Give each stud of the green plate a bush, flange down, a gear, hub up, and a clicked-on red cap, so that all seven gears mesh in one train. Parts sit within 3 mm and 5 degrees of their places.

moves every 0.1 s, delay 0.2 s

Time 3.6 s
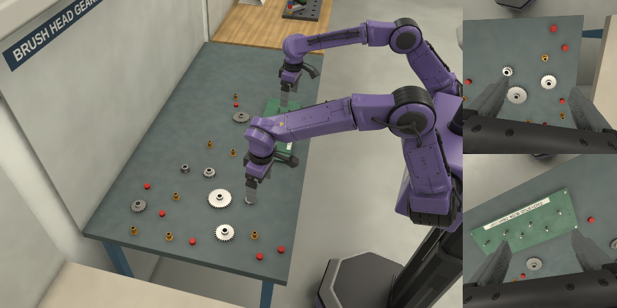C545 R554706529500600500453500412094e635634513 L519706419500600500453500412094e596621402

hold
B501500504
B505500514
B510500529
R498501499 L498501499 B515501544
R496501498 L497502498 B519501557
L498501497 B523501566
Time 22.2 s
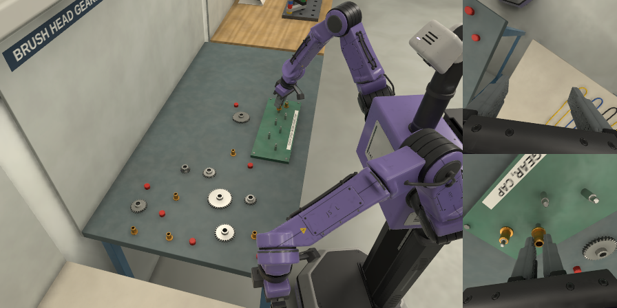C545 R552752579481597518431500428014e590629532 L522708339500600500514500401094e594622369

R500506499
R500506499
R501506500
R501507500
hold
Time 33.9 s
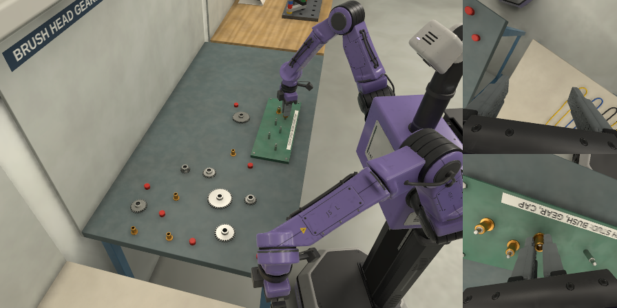C545 R560754566500600501523501403014e593628534 L522708339500600500514500401094e594622369

R500506499
R500507499
R500506499
R500505499
hold
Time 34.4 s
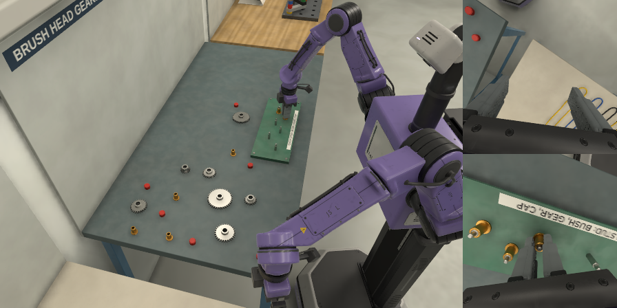C545 R560757566500600501523501403014e592631535 L522708339500600500514500401094e594622369

hold
hold
R500500500500500500500
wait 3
R500500500500500500519
hold
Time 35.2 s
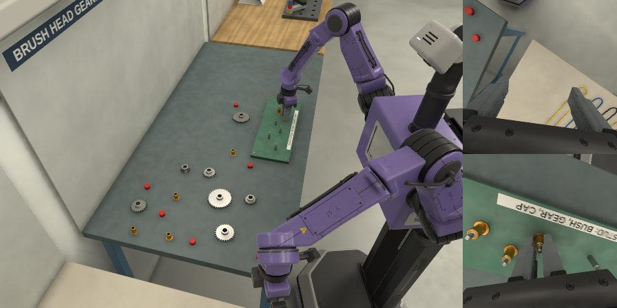C545 R560758566500600501523501403014e591631536 L522708339500600500514500401094e594623369

hold
hold
hold
R500493500
R500483499499500500500
R493473493
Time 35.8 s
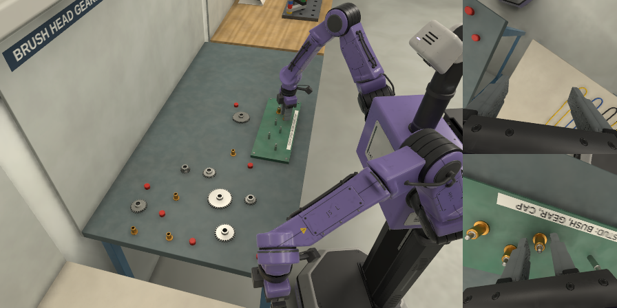C545 R560757566500600501524501403033e592631535 L522708339500600500514500401094e594623369

R481468482
R467473471
R458482463
R453493459
R451498458
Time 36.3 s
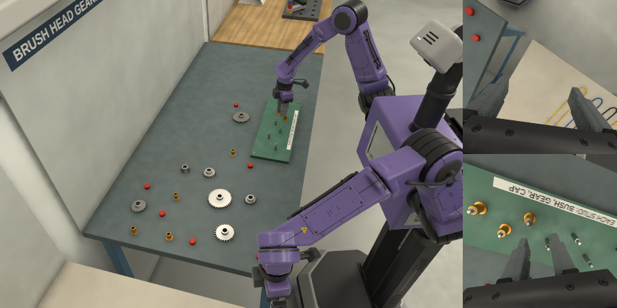C545 R550746557500600500523500403033e592625526 L522708339500600500514500401094e594622369

R451500458
R451500458
R451500457
R451500457
R451501458
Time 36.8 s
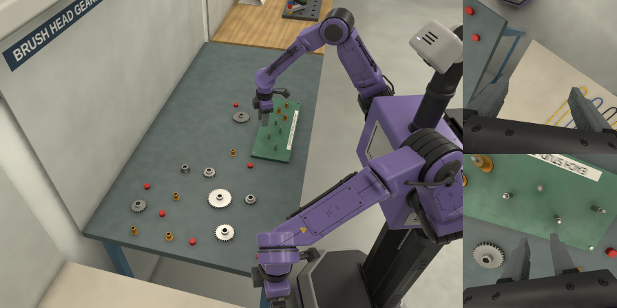C545 R528745537501600500523500403033e580629514 L522708339500600500514500401094e594622369

R451503458
R453509460
R456516462
R465522470
R478524481
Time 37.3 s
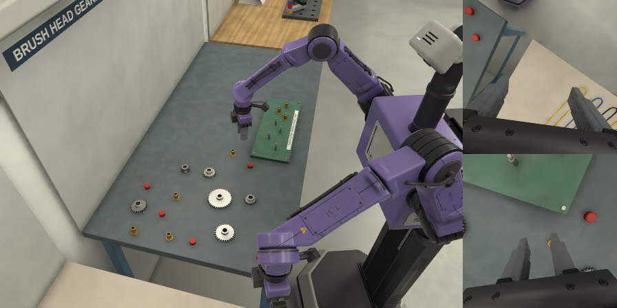C545 R506748518501600500523500403033e568638504 L522708339500600500514500401094e594622369

R489519492
hold
R499503501
hold
hold
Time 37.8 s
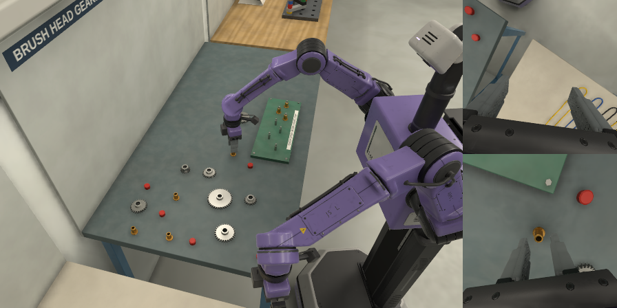C545 R500755513500600500524500403033e562645502 L522708339500600500514500401094e594622369

R500501500
R500506500
R500513501
R500517501
R500517501
R500511501
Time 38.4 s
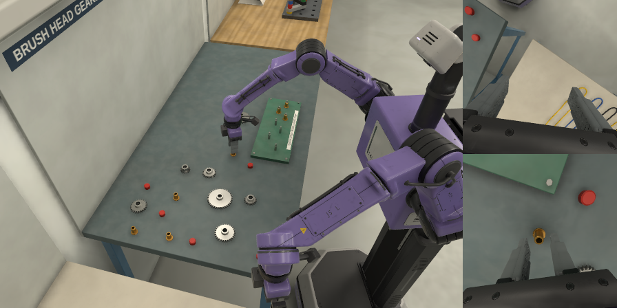C545 R500758513500600500523500403033e561647502 L522708339500600500514500401094e594623369

hold
hold
R500500500500501501466
hold
R500500500500500500500
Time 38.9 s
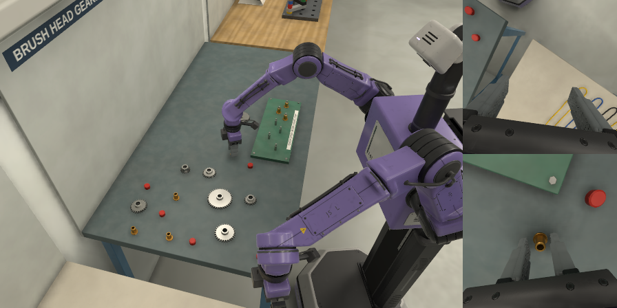C545 R500762514500600500523500403031e560649503 L522708339500600500514500401094e594622369

hold
R500498500
R501489500
R503478502
R511465509
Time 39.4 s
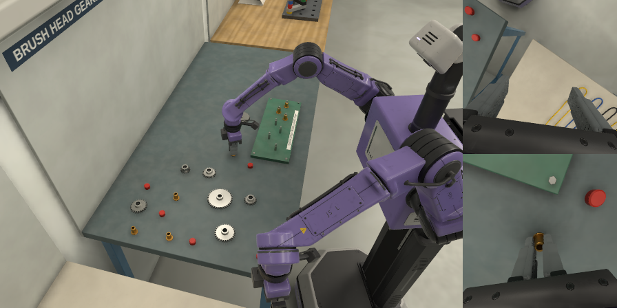C545 R500762514500600500523500403015e560648503 L522708339500600500514500401094e594623369

R520458517e524467503
R531459527
R538465533
R543475538
R546484540
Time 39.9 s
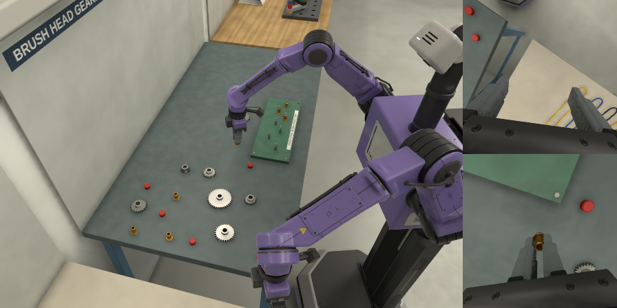C545 R508746521499600500523500403015e571634506 L522708339500600500514500401094e594622369

R548492542
R549497542
R549499543
R548501543
R547506541
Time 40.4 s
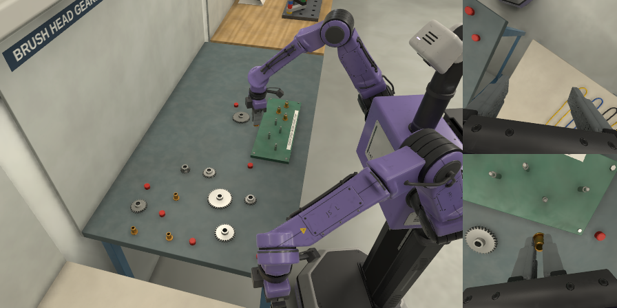C545 R529740539499600499523500403015e585625516 L522708339500600500514500401094e594622369

R543512537
R531518527
R518521516
R507515507
hold
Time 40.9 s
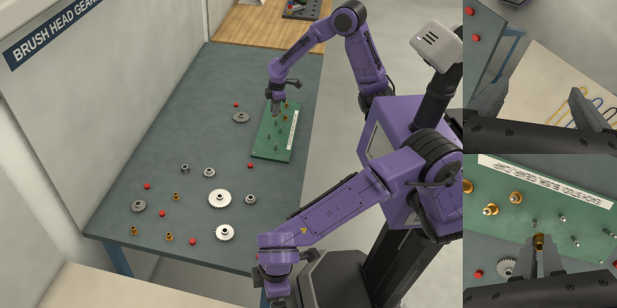C545 R547744555499600499523499403015e592625526 L522708339500600500514500401094e594622369

R501501500
hold
hold
hold
R500502500
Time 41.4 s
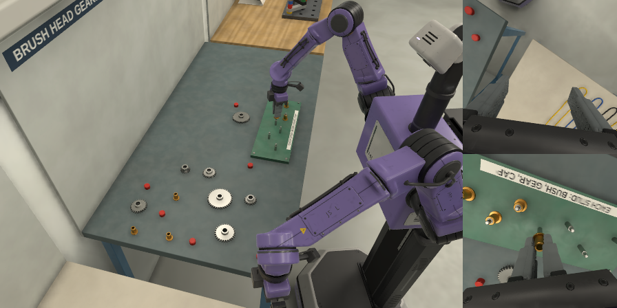C545 R548747556500600500523500403015e591626527 L522708339500600500514500401094e594622369

R500505500
R500506500
R500507500
R500506500
R500507500
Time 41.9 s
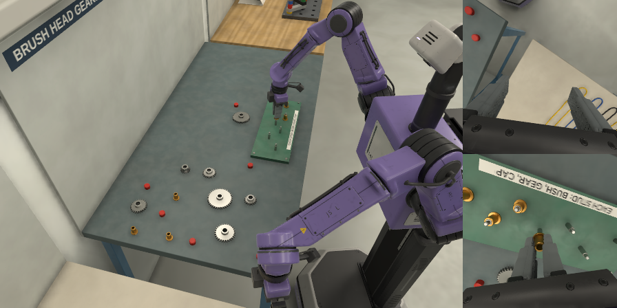C545 R548749556500600500523500403015e590627527 L522708339500600500514500401094e594622369

R500506500
R500507500
R500506500
R501507500
R501507500
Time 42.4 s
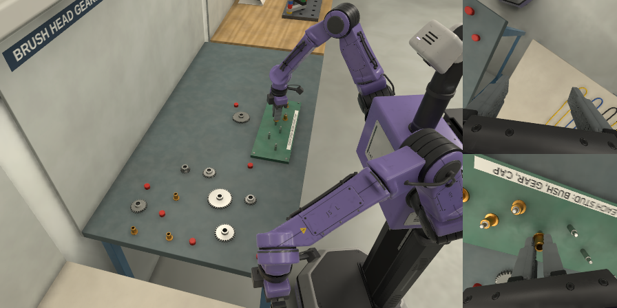C545 R548752556500600500523500403015e588628528 L522708339500600500514500401094e594622369

R501507500
R500507500
R500506500
R500506500
R501506500
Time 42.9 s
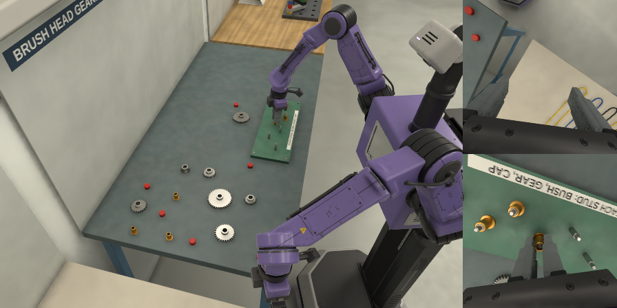C545 R548755556500600500523500403015e586630530 L522708339500600500514500401094e594622369

R501506500
R501505500
hold
hold
R501500500500500500519
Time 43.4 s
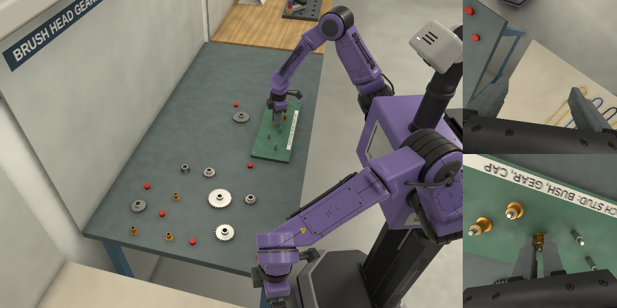C545 R548758556500600500523500403015e585632531 L522708339500600500514500401094e594622369

hold
R500500500
hold
hold
R500491500
R499481500
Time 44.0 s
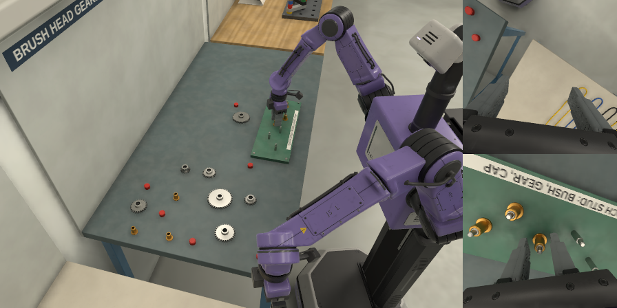C545 R548758556500600500523500403034e585632531 L522708339500600500514500401094e594622369

R491471492
R480468481500500500510
R468474469
R460484462
R456494457
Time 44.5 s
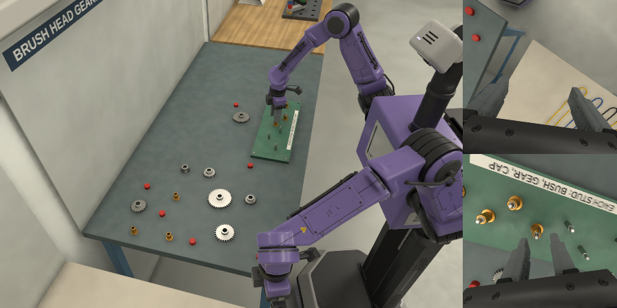C545 R544748552499600500523500403043e588626523 L522708339500600500514500401094e594622369

R454498456
R455500456
R455500457
R455500457
R454500456
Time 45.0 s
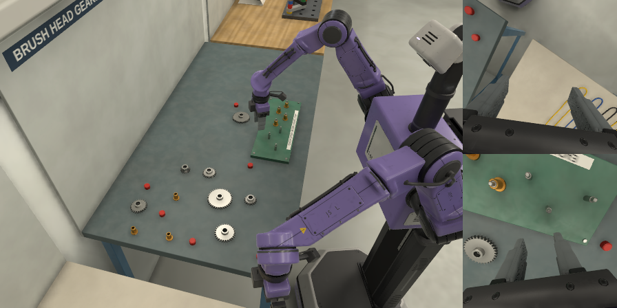C545 R524745533500600500523500403044e577630511 L522708339500600500514500401094e594622369

R454500456
R454500457
R455500457e479524474
R455500457e479527475
R455501456
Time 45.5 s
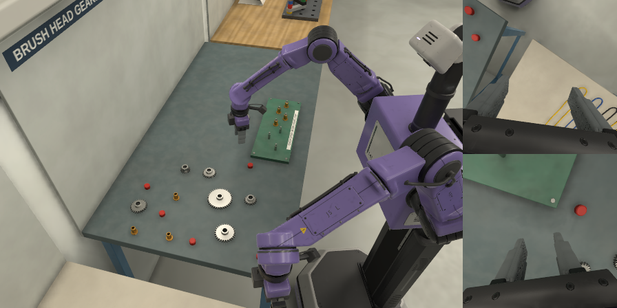C545 R503745513500600500523500403044e567639500 L522708339500600500514500401094e594622369

R455504457
R457511459
R460518463
R470523473500500501500
R482523484
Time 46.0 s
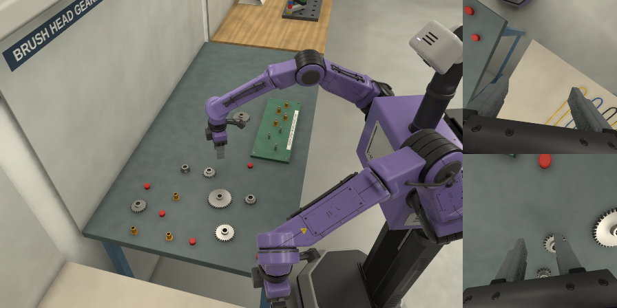C545 R483748493501600500523500403044e557657492 L522708339500600500514500401094e594623369

R492517494
hold
hold
hold
hold
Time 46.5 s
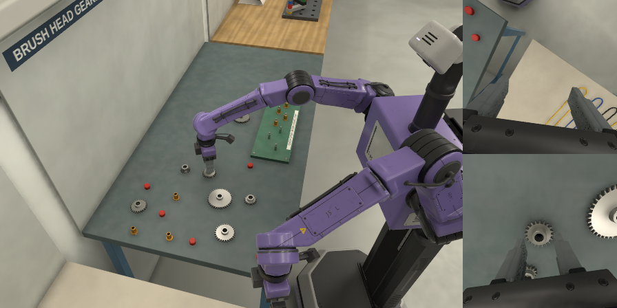C545 R477755487500600500523500403044e553666490 L522708339500600500514500401094e594623369

R500508501
R500515501
R500521501
R499519501
R499513500
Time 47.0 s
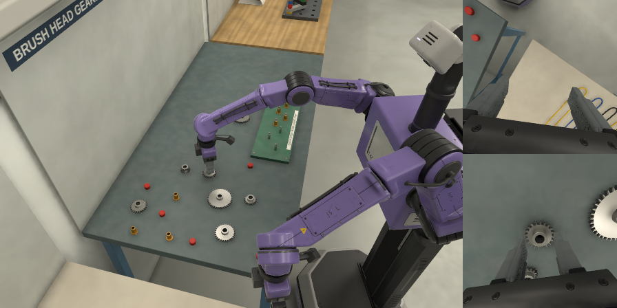C545 R477758487500600500523500403044e553669490 L522708339500600500514500401094e594623369

R500506500
hold
R501499500500500500460
R500499500500500500460
R500500500500500500468
